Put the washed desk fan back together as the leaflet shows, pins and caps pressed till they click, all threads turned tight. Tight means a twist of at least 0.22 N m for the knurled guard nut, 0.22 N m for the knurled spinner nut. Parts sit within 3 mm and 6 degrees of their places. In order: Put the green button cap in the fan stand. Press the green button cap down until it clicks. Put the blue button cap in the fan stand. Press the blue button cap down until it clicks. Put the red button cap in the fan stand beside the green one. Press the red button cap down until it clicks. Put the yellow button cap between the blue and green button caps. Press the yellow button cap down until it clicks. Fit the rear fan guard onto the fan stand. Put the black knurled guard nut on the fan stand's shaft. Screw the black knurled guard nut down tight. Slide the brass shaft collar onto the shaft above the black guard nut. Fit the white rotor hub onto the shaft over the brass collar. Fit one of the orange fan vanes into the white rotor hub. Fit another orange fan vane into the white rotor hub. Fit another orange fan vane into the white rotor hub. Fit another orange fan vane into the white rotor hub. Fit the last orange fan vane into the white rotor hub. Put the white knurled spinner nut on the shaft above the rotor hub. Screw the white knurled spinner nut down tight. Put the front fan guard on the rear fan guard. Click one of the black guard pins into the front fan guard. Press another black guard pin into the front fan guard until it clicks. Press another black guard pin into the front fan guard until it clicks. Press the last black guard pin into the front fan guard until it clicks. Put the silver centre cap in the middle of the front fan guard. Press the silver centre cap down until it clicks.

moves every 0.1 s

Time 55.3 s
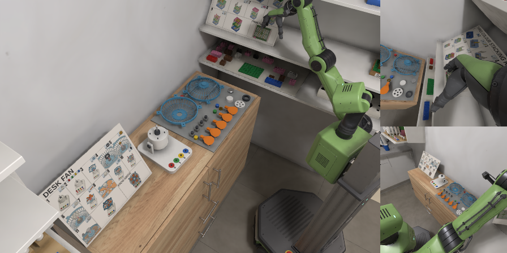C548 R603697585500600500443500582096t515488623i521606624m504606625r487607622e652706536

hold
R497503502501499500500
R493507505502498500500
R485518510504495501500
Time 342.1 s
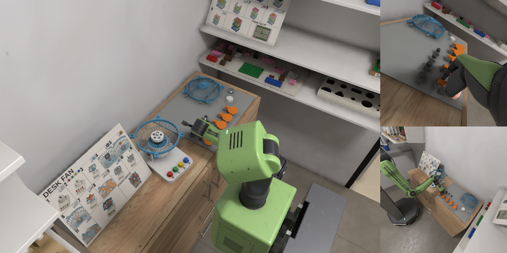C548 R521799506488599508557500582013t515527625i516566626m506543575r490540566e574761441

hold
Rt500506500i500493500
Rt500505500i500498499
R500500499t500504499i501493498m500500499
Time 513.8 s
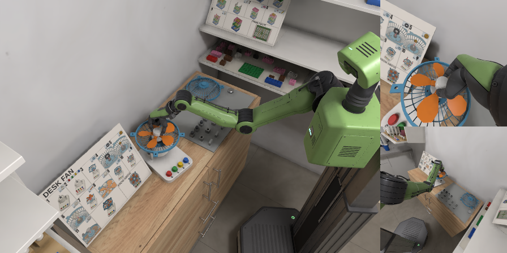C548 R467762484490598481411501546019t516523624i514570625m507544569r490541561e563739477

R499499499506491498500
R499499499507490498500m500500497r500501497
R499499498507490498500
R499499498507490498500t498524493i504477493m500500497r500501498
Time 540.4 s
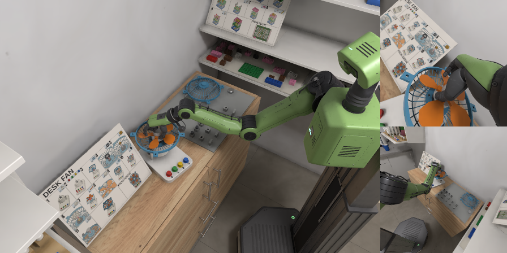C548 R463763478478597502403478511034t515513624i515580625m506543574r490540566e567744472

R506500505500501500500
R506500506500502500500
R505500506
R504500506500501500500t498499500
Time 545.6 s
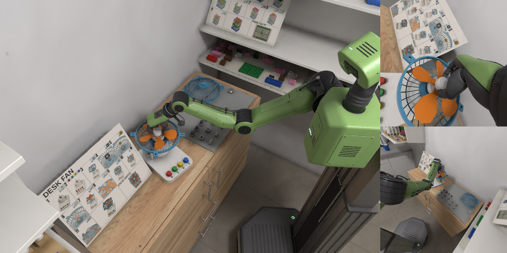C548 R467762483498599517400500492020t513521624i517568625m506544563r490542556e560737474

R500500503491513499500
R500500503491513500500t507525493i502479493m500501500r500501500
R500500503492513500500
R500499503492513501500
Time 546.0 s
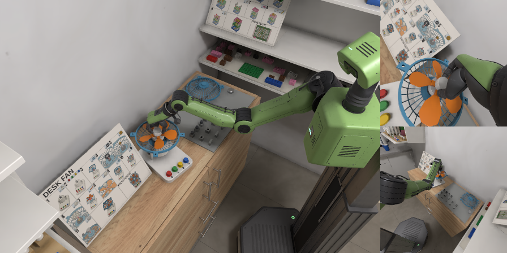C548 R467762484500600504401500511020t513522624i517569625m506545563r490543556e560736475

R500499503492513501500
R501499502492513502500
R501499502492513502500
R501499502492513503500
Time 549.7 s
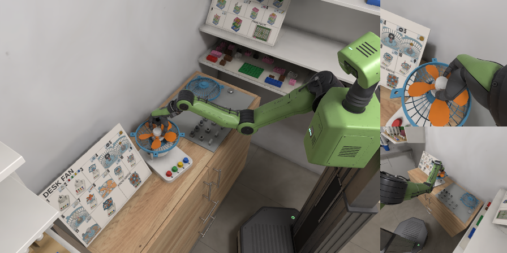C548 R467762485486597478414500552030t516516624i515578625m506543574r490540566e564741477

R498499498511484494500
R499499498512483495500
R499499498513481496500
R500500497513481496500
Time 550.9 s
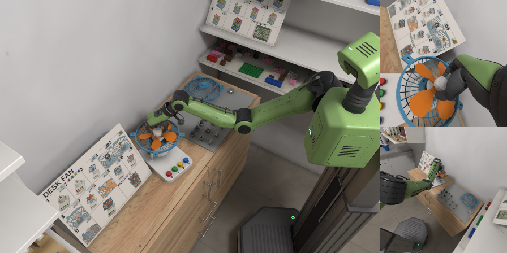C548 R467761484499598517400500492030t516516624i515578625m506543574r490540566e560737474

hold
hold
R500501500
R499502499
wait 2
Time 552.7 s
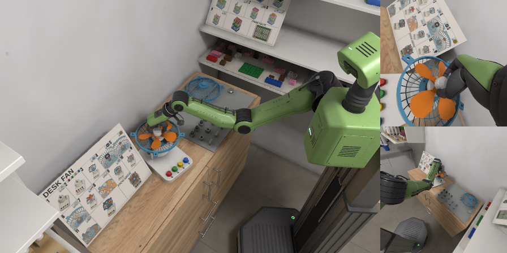C548 R467762484499599516400500493020t515522624i516570625m506544571r490540563e560737474

R500499501495507500500m500500497
R500499501493510500500m500500497r500500497
R500499502493511500500
R500499502493511500500m500500497r500501497
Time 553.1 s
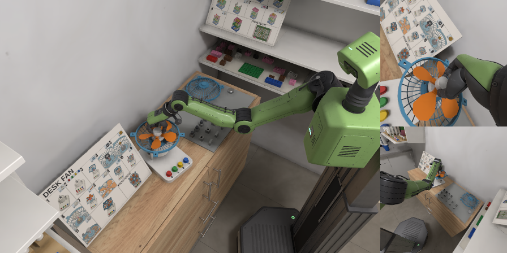C548 R467762484500600509400500504019t513522624i516570625m506544568r490540560e560736475

R500499502493511501500
R500499503493511501500t507524493m500500497r500501498
R501499503493511501500
R501499503493511501500t510524493m500501498r500501499
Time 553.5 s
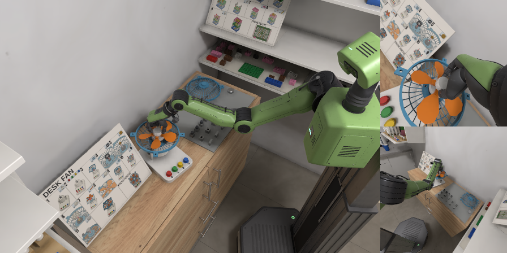C548 R467762484500600499402500519019t510523624i517569625m506544565r490541557e560737475

R501499503493511502500
R501499503493511502500t513524494m500501499r500501499
R501499503494510502500
R501499503495508502500t516524494r500501499
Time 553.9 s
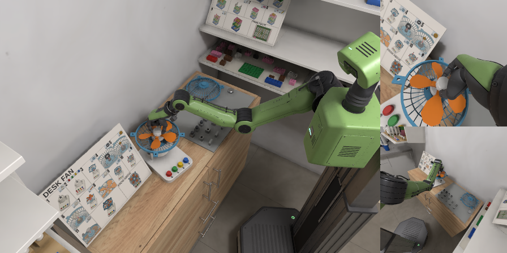C548 R467762484496599489406500533019t508523623i518569625m506545563r490542556e561738476

R501499503497505501500
Rt517524493i500478493
hold
hold
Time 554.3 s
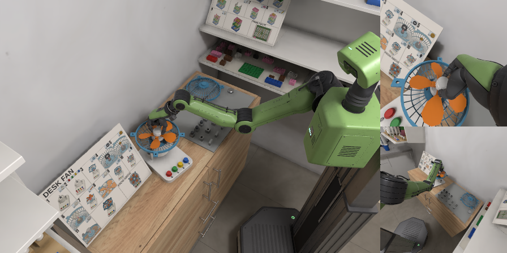C548 R467762484495599486408500538020t511523624i516569625m506545563r490543555e562738476

Rt515525493i502479494
hold
R501499502498504501500
R501499502495508502500
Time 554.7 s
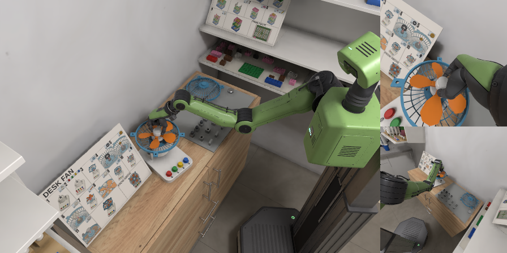C548 R467762484494599485408500539020t513523624i515570625m506545563r490543555e562739476

R502499502494510503500
R502499503494510504500
R503499504494510504500t504521493i503478493
R504499505494510503500t497517495i504478493
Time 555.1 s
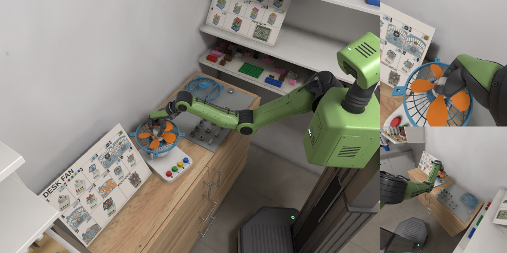C548 R466762483486596478414499551014t525528623i514569625m506545563r490543555e564741477

R504499505494509503500t496516495
R504499505495507503500
R503499504497505502500t496517495i502477493
R503499504
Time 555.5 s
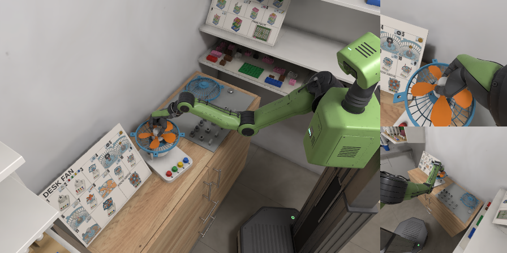C548 R466762483480594472419500559015t523527624i516569625m506545563r490543555e566743477

hold
hold
R501499501500500500500t497518495i504478493
hold
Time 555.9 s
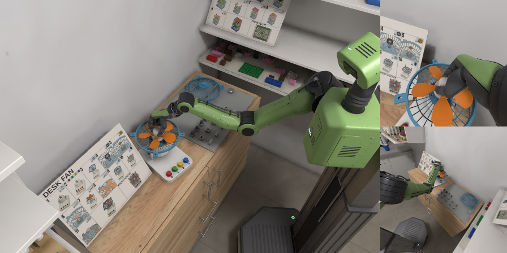C548 R466762483480594472419500559015t521526624i515568625m506545563r490543555e566743477

hold
Rt496519494i503478492
hold
R501499500500500500500
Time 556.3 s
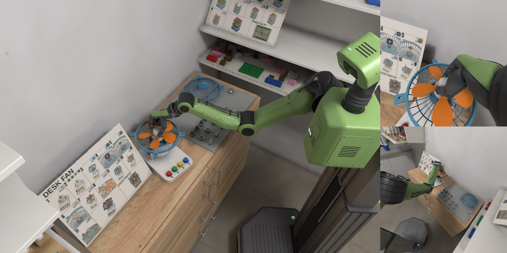C548 R466762483480594472419500559015t520526624i515568625m506545563r490543555e566743477

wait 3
Rt497512497i502485496
Rt500503499i501496499
Rt500499500i500501500
Rt500498500i500502500
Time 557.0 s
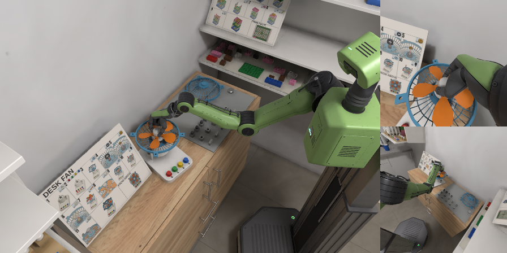C548 R466762483480594471419501559017t520525624i515570625m506545563r490543555e565742476

Rt500497500i500502500
R501500501t499494500i500504500m500500501r500499501
Rt497491500i500508500m500499505r500499505
Rt496493501m500498507r500498508
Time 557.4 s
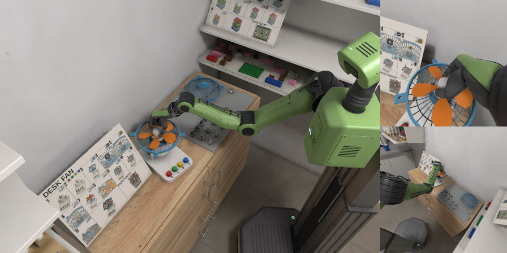C548 R466762483479594472419500559025t519520624i515575625m506544564r490542557e566742477

Ri500503500m500499508r500498508
Rm500500506r500499505
R500500501501499499500t499500500r500499503
R502499503505495497500m500500502
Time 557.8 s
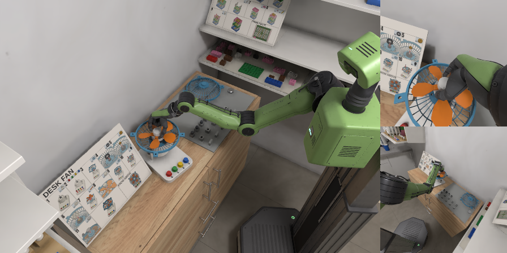C548 R466762483480594472419500559030t516515625i515578625m506543573r490540565e565742477

R502498503508490495500r500500501
R500498501511486494500m500500501
R499498499511484494500
R499499498512483495500
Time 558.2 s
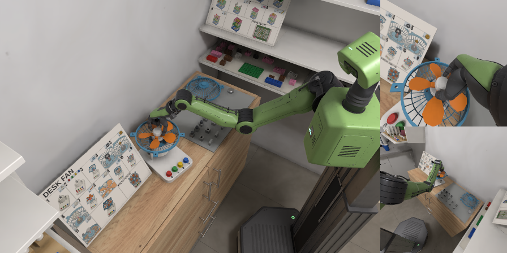C548 R467762484492598483410500543030t516516625i515578625m506543574r490540566e562739477

R498499498512482496500
R499500498511483496500
R499500498509486497500
R500500498505492499500
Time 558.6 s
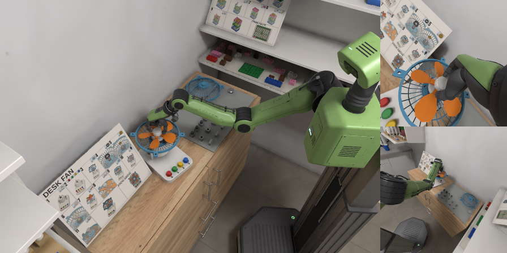C548 R467762484500600498402500520030t515516625i515578625m506543574r490540566e560736476

R500500499502497500500
hold
hold
Rt499505500i500495500
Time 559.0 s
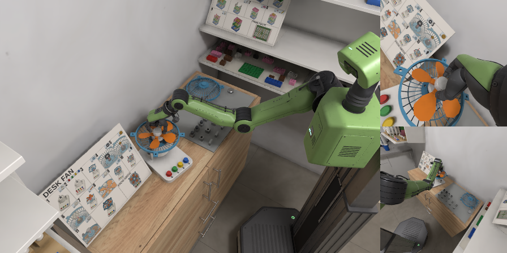C548 R467762484500600500402500518030t515516625i515578625m506543574r490540566e560736475

hold
Rt500505500i500495500
Rt500504500i500495500
Rt500499500i500495500
Rt500501500i500499500
Rt501506499i501495499m500500499
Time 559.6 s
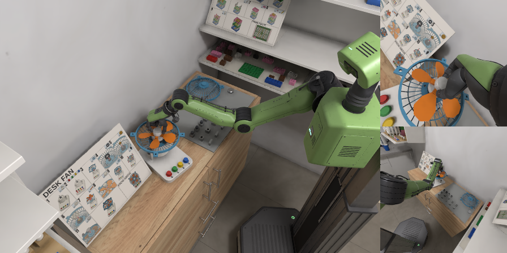C548 R467762484500600500402500518023t515520625i515572626m506543574r490540566e560736476

Rt501512498i501490498m500500497r500500497
Rt501514497i501487497
Rm500500497r500500497
Rt501514497i502487497m500500497r500500497
Rm500500497
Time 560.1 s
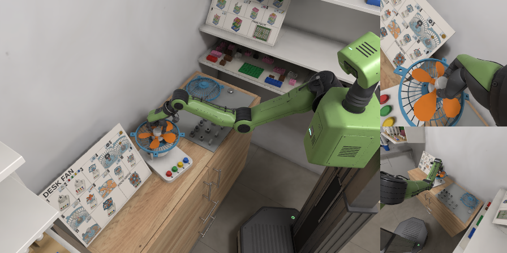C548 R467762484500600500402500518020t515522624i515571625m506543569r490540562e560736476

Rm500500497r500500497
hold
Ri501487497m500500497r500501497
Rt500512498m500500497
Rt500508499i501492499m500500497r500501498
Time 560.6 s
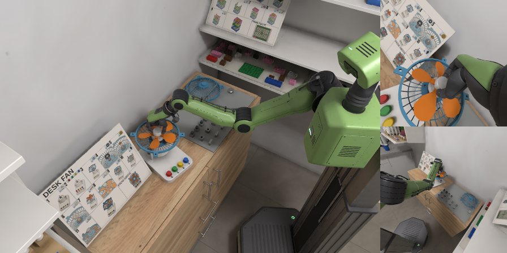C548 R467762484500600500402500518021t515522624i515571625m506543565r490541558e560736476

Rt500507499i501493499m500501498r500501499
hold
Rm500501500
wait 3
Rt501511498i501490498m500500501r500500501
Rt500498500i500502500m500500502r500500502
Rt499495500i501505500m500500503
Rt494496500i506504500r500499502
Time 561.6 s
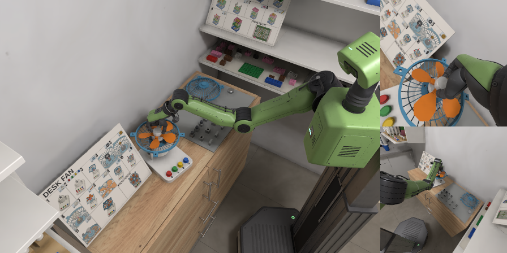C548 R467762484500600500402500518025t515519625i516573626m506545566r490542559e560736476

Rt486500500i513500500m500500502r500499502
Rt482506500i517494500m500500502r500499502
Rt485508500i515492500r500500502
Rt494510500i506490499m500500502
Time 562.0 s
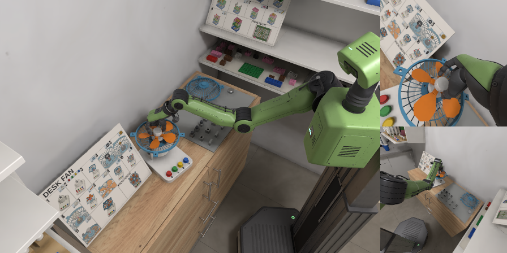C548 R467762484500600500402500518021t497522625i533570626m506545568r490541561e560736476

Rt505513500i497488498r500500501
Rt510516499i491486497r500500501
Rt513510500m500500501
Rr500500501
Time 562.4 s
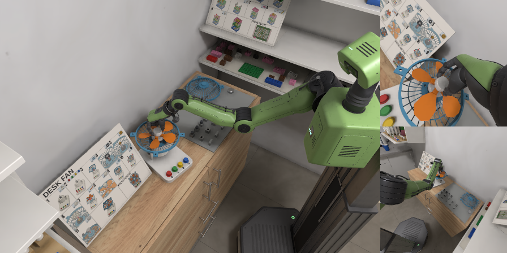C548 R467762484500600500402500518010t497529625i532563625m506545570r490541562e560736475

Rt513509499i493491497
Rt514509499i492491497
Rt516509498i491491496
Rt518509498i491491496
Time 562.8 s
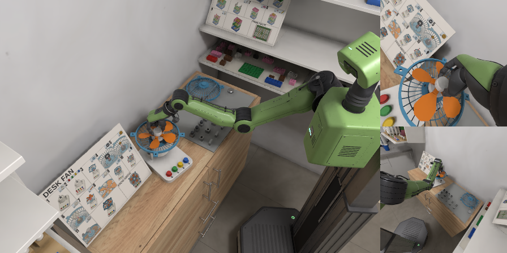C548 R467762484500600500402500517014t499526624i527565625m506545570r490541563e560736475

Rt519511498i491491497
Rt519512498i491490497
Rt519513498
Rt509499500i494504500
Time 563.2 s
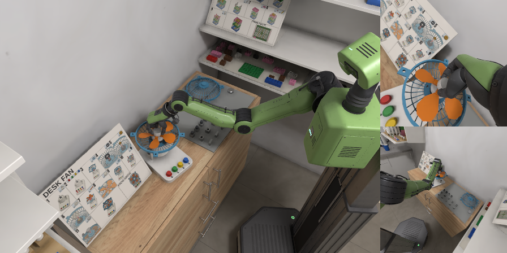C548 R467762482500600500401500517017t513524625i517567625m506545570r490541563e560737475

R501498508t504495500i496507500m500500501
R502498509t501492500i497509500
Rt495495500i502505500
Rt488499500i510501500
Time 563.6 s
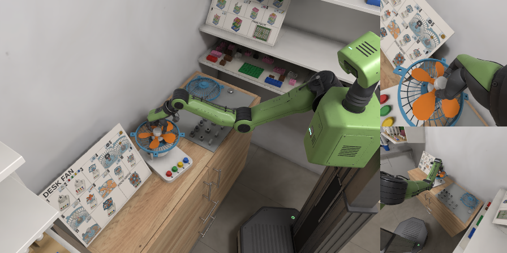C548 R467761485500600500402500518028t517517625i514575625m506544571r490541563e560736476

R499501498t481504500i517496500
Rt481508500i518492500r500500501
R500500500t489510500i511491500
Rt500512500i501489499
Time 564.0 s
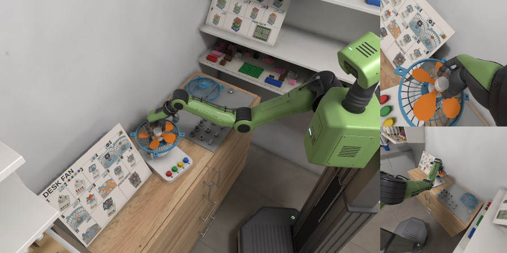C548 R467762484500600500402500518018t495523625i535568625m506545571r490541563e560736476

Rt509515500i494486498
Rt511515499i492486497
Rt512509500i493490497
hold
